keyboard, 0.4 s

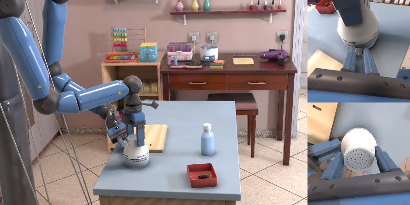R -103 727 1647, 0 100 0, 51 0 -86, 74. L -132 798 1710, 46 50 -73, -88 35 -32, 18. Base. Camera 830, -1 33 94, 100 4 0

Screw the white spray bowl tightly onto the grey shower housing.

R> q40 L> x18
